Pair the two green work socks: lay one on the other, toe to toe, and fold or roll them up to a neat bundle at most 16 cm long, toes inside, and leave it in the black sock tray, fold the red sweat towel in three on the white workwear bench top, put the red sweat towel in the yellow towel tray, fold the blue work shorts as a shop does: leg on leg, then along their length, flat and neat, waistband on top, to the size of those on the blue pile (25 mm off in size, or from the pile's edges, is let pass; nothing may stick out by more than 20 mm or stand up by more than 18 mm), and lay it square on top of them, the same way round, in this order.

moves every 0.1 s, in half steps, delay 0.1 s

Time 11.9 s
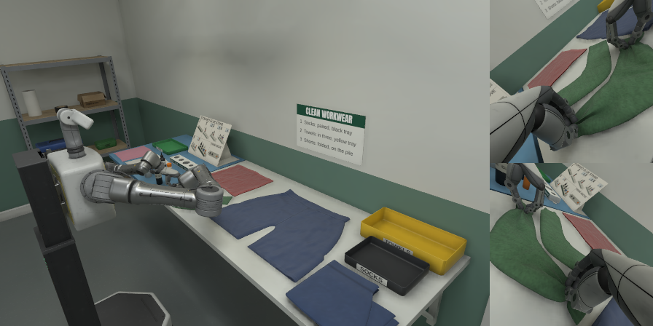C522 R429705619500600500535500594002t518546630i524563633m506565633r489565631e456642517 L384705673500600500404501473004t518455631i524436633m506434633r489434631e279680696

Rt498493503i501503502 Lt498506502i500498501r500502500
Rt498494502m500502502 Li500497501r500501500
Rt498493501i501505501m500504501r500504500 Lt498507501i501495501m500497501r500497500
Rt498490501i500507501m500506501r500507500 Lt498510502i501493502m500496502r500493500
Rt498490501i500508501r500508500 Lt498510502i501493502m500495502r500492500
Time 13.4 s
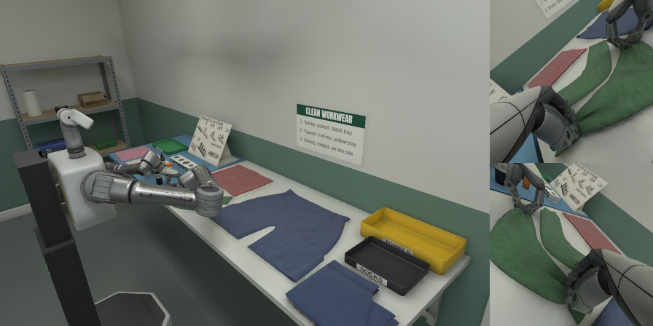C522 R429705619500600500535500594000t518547629i524562633m506565633r489565631e456642517 L384705673500600500404500473000t519452629i524437632m506437632r489434631e279680696

R498502498t501518492i499488496r500498500 Lt501481491r500502500
R498504500t500512495i499489497m500496500r500497500 L498502500t501484493i498512496m500504499r500503500
Rt499505499i499491498m500499501r500497500 Lt500490497i499509498m500503500r500503500
Rt498500501i499494499m501501502r500497500 L500504500t499496500i500506499m500501501r500503500
Rt498499501i500495499 Lt499496500r500503500
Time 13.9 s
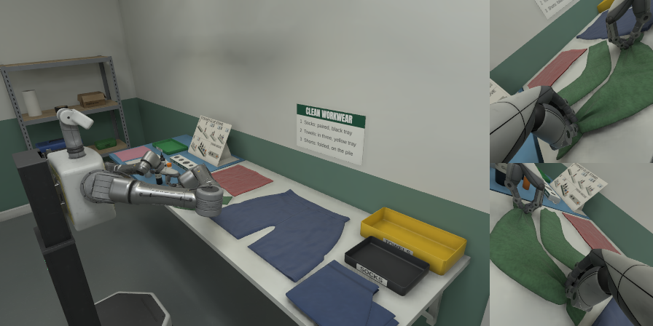C522 R429705619500600500535500594000t519551630i524561634m506561633r489562631e456642517 L384705673501600500404501473000t518452630i524437634m506437634r489438631e279680696

Rt498494502i500499500m500503501r500501500 Lt499498500i500505499m500502500
Rt498487505i501503502m500502502r500503500 L498504498t500492497i499508498m500504499r500502500
R498506498t497486504i501504502m500503502 Lt500491496
Rt499494503i501502502m500500502r500499500 Lt501481491i498514495m500507498r500501500
R500506498t500502500i500499500m500500501r500496500 Lt503473485i497518492m499509496
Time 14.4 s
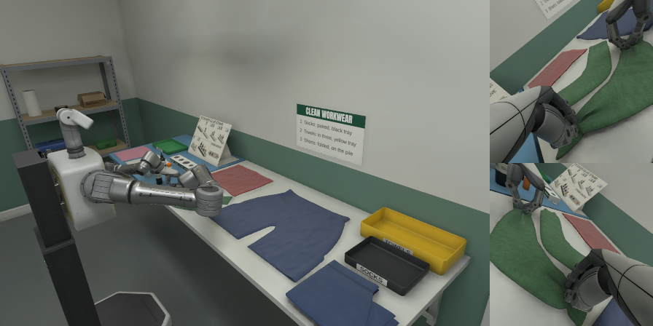C522 R428705620500600500535500594002t517543633i524561635m506562635r489563631e456642517 L384705673501600500404501473000t518453631i525438634m507439634r489441631e279680696

Rt501517494i499491496m500496498r500495500 Lt503473486r500501500
R500506498t503528487i498484493m500492496r500495500 Lt503474487
R498504498t504531483i497482491m500491495 Lt503472485i497520492m500506497r500501500
Rt503529484 Lt503471484i497521491m500507497r500501500
R498504498t503525485i496482492m499493497 Lt503471484r500502500
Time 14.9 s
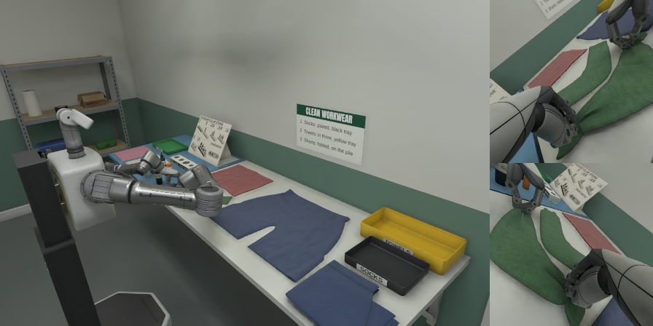C522 R428705619500600500535500594000t519554630i525559634m507556632r489557631e456642517 L384705673501600500404501473000t519451631i528439635m506443633r489442631e279680696

Rt502524485i496481491 L498504498t503472484m500508497
Rt502524486r500499500 Lt503473484i490518492r500502500
Rt501520488i491484493m500497499r500498500 Lt503473484m500509496
Rt501519489m500498500 Lt503473485
R500500500t497486507i496500501m501506505r500497500 L500500500500500500500t503473485i494522490
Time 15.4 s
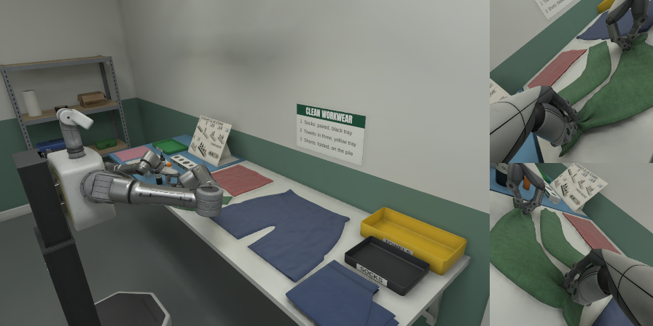C522 R428705619500600500535500594000t520559628i528559635m506551630r489555631e456642517 L383705673501600500404501473000t519448630i527437635m506443634r489444631e279680696

Rt497488507i496496501m501504505r500496500 Lt503473485i494524490
Rt498490505i497495500m501502503 Lt503473485i497526489
Rt499495504i498493499m500498502 Lt503474485i501527488
Rt499500500i497492497m500500501 Lt503475485i495527488m500508496r499501500
Rt501516492i495483493m500496497 Lt503475485i495527488
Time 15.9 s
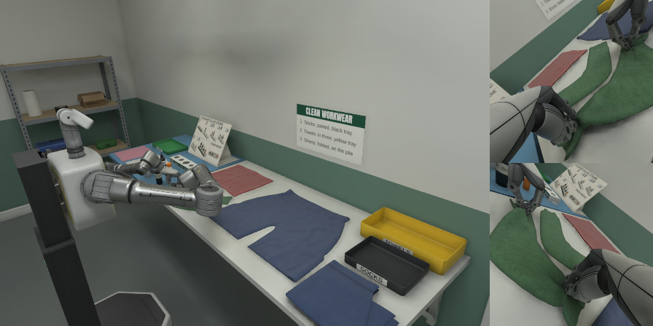C522 R428704619500600500535500594000t519554633i527559637m506552635r489551631e456641517 L384705673501600500404501473000t519446630i524435637m505444633r489445631e279680696

Rt504530482i492474488m499491494 Lt503475485
Rt504532480i492472487m499489494 Lt503475485r500501500
Rt504531481 Lt503475485
Rt503529482m500497499 Lt503475485
Rt503529482 Lt503475485
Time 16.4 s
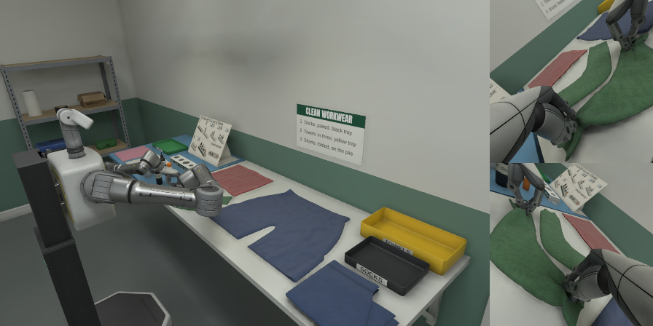C522 R428704619500600500535500594000t520558631i528560637m505542629r489551631e456641517 L384705673501600500404501473000t519446630i525435637m505445633r488446631e279680696

Rt503529482 Lt503475485
Rt503529482 Lt503475485
Rt503529482 Lt503475485
Rt503529482 Lt503475485
Rt503529482 Lt503475485
R500500500t503529482 L498498498t503475485
R500496500t503529482 L498494498t503475485
R498492500t503528482 L500490500t503475485
R498486498t503528482 L500484500t503475485
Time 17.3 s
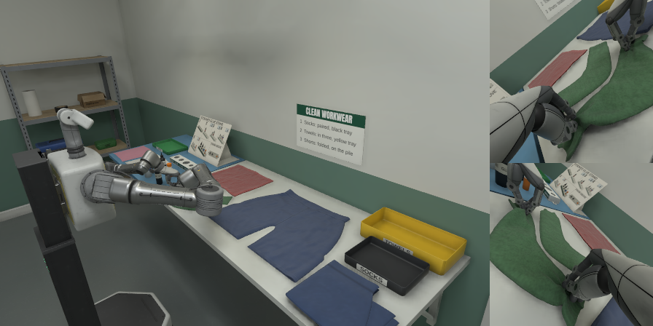C522 R429704620500600500535500594000t520559631i528560637m505543630r489551631e456641517 L384704673501600500404501473000t519446630i525435637m505445633r488446631e279679696

R498482498t503528482 L498480498t503475485
R500478498t503528482 L498478498t503475485
R498478500t503528482 L498478500t503475485
R498476500t503528482 L498478500t503475485
R498478500t503528482 L498478498t503475485
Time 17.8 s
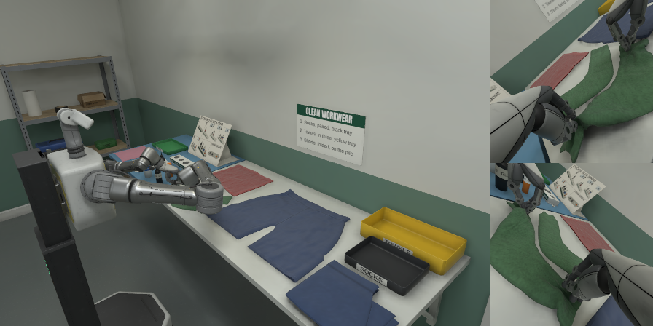C522 R428699619500600500535500594000t520559631i528560637m505543630r489551631e456638517 L383699673501600500404501473000t519446630i525435637m505445633r488446631e280677698

R498480498t503528482 L500480498t503475485
R498488498t498488504i497494498m501512506r500504500 L500488498t503475485
Rt498487503i497495499 Lt503475485
Rt498488502i498496499 Lt503475485
Rt499493500i499496499m501504501 L498498500t503475485
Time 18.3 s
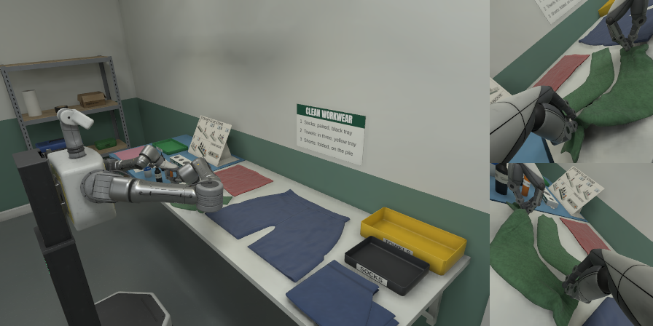C522 R428696619500600500535500594000t519551632i527559637m506551634r489555631e457636517 L384696673501600500404501473000t519446630i525435637m505445633r488446631e281675698

Rt499496500i499496499 Lt503475485
Rt500498500i499495499m500503501 Lt503475485
Lt503475485
Ri499496499 Lt503475485
Rm500504502 Lt503475485
Ri499497499 Lt503475485
Rt500498500 Lt503475485
Rt500498500 Lt503475485
Rt500498500 Lt503475485
Ri499499500 Lt503475485
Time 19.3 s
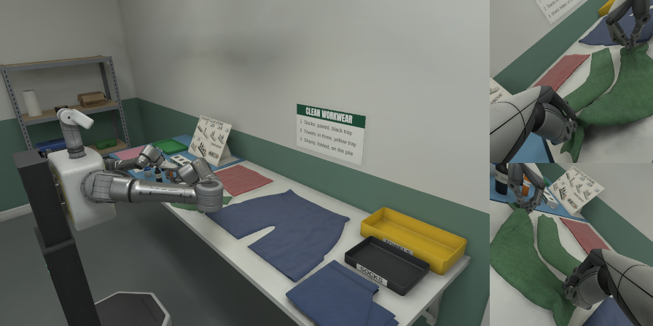C522 R428696619500600500535500594000t518548631i527556636m506551633r489555631e457636517 L384696673501600500404501473000t519446630i525435637m505445633r488446631e281675699

Rt500498500i501503501m500504502r500501500 Lt503475485
Rt498488501i501509502m500512502r499510501 Lt503475485
R498500500500502500500t496474502i501521502m500520503r499522501 Lt503475485
R496502500500504500500t495470501i500521500m500528501r500525500 Lt503475485
R494504498502504500500i500522500m500520500 Lt503475485
R492504497502504500500t498490500i498512498m500513499r500510499 Lt503475485
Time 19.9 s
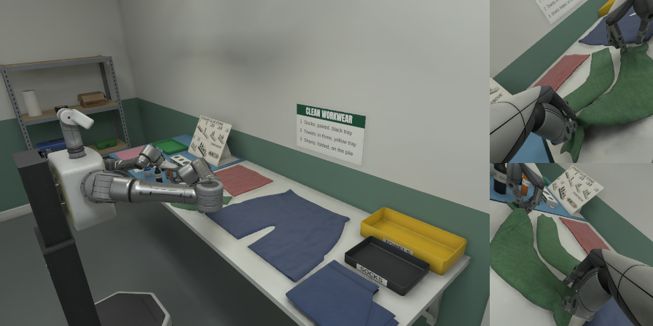C522 R428697619500600500537500593038t514522633i527575639m506577636r488578632e457637517 L384696673501600500404501473000t519446630i525435637m505445633r488446631e281675699

R494504498500506500500i498507498 Lt503475485
R494504500500506500500t500500501r500502500 Lt503475485
R494504500500506500500 Lt503475485
R494504498i500500499 Lt503475485
R494504498500504500500t500501500m501500500 Lt503475485
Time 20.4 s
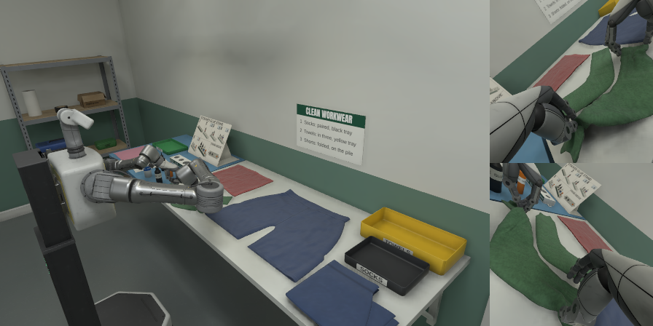C522 R427698619500600500541500591053t513516634i525585636m506585635r489584632e456639518 L384696673501600500404501473000t519446630i525435637m505445633r488446631e281675699

Ri500499499 Lt503475485
R496504500500502500500 Lt503475485
R496508500 Lt503475485
R496514498 Lt503475485
R496516498 Lt503475485
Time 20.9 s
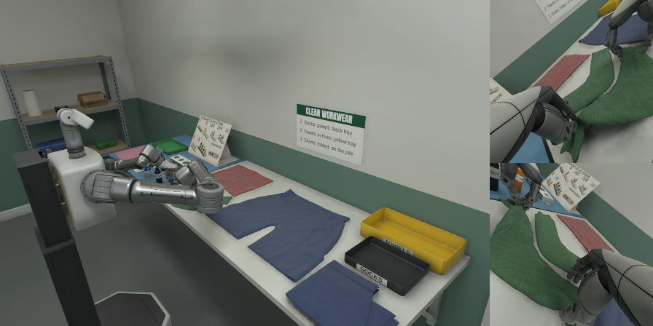C522 R426700619500600500543500590052t513517634i525584635m507585635r489584632e456640519 L384696673501600500404501473000t519446630i525435637m505445633r488446631e281675699

R498514498 Lt503475485
R498512500 Lt503475485
R498508500 Lt503475485
Lt503475485
Lt503475485
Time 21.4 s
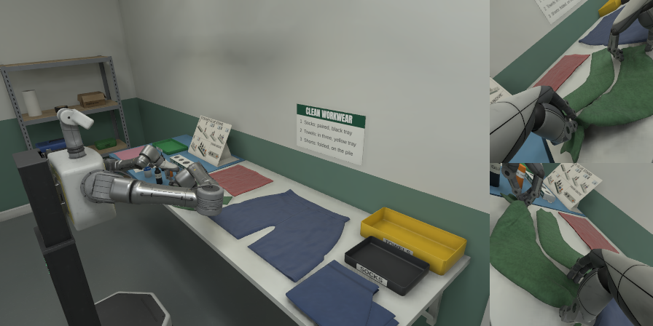C522 R426704619500600500543500590052t513517634i525584635m507585635r489584632e456642519 L384696673501600500404501473000t519446630i525435637m505445633r488446631e281675699

R500498498 Lt503475485
Lt503475485
Lt503475485
Lt503475485
R498502498 Lt503475485
R498508498 Lt503475485
R498510498 Lt503475485
R498510500 Lt503475485
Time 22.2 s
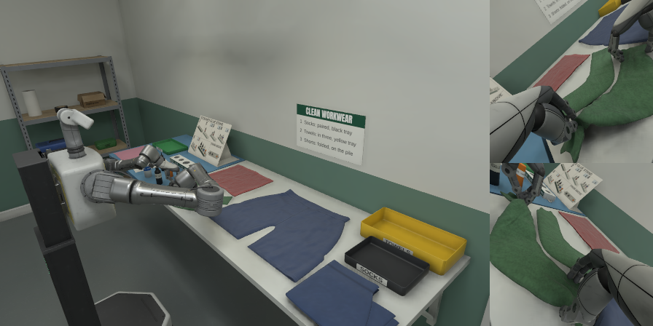C522 R426705619500600501543500590051t513517634i525584635m507584635r489584632e456643519 L384696673501600500404501473000t519446630i525435637m505445633r488446631e281675699

R498508498 Lt503475485
Lt503475485
Lt503475485
Ri499501501m500500501 Lt503475485
Rt500501501 Lt503475485
R498506498 Lt503475485
Rm500501501 Lt503475485
Lt503475485
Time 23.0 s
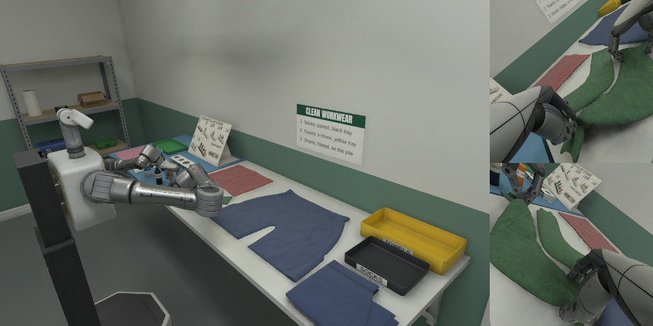C522 R426705620500600501543499590050t513517634i524583636m506584635r489584632e456643519 L383696673501600500404501473000t519446630i525435637m505445633r488446631e281675699

Ri500502500 Lt503475485
Ri501502500 Lt503475485
Lt503475485
Rt500501499 Lt503475485
Ri500500499m500500501r500499500 Lt503475485
Rt500505499i500498499m500499500r500496500 Lt503475485
Rt501511499i500494500m500497500r500494500 Lt503475485
R498504496t501516497i499491499m500496499 Lt503475485
R498504496t501515497i499491499m500495499r500496500 Lt503475485
R498506496t500511498i499492499m500495500r500496500 Lt503475485
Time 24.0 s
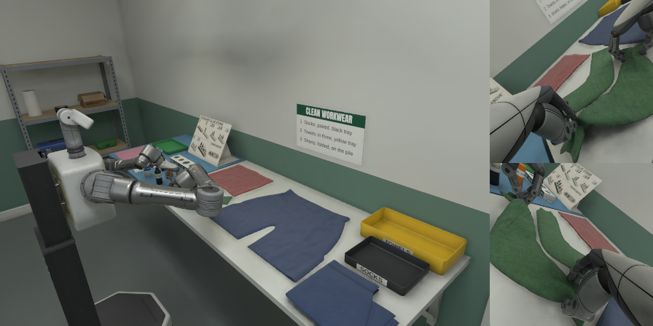C522 R426705620500600501543499590029t516533631i524576634m506579634r489578632e456643519 L384696673501600500404501473000t519446630i525435637m505445633r488446631e281675699

Rt499504500r500496500 Lt503475485
Rt498498502i500498501m500498501r500496500 Lt503475485
R498506498t498496502m500498501r500496500 Lt503475485
Rt498496501i501501501m500499501r500498500 Lt503475485
Rt499494501i501503501m500501501r500502500 Lt503475485
R498506496t499492501i501505501m500502501r500505500 Lt503475485
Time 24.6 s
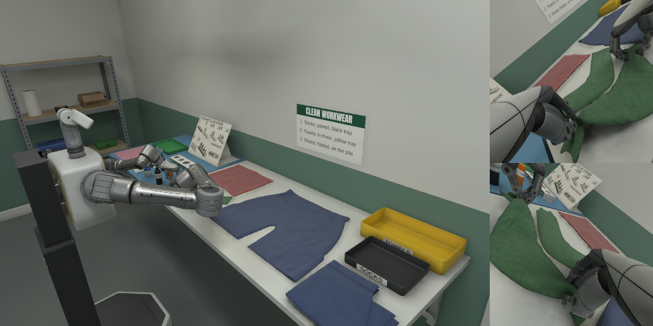C522 R426705620500600501543499590024t516532633i524571634m506575634r489572632e456643519 L383696673501600500404501473000t519446630i525435637m505445633r488446631e281675699

Rt499493501i501506501m500503501r500505500 Lt503475485
Rt499494501i501506501 Lt503475485
Rt499497501i501503501m500501501r500499500 Lt503475485
R500504498t500501500i500501500r500496500 Lt503475485
Rt500508499i500497500m500499500r500494500 Lt503475485
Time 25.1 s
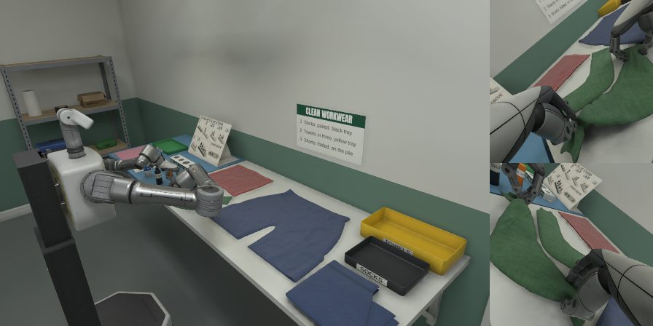C522 R426705620500600501543499590032t515527634i525574635m506576635r489576632e456643519 L383696673501600500404501473000t519446630i525435637m505445633r488446631e281675699

Rt501514497i499494499m500497500r500495500 Lt503475485
R498506496t501514497i499493499 Lt503475485
Rt501512496i499492498m500496499r500497500 Lt503475485
R498504496t500508498m500496500r500497500 Lt503475485
Rt499505499i500496499m500497500 Lt503475485
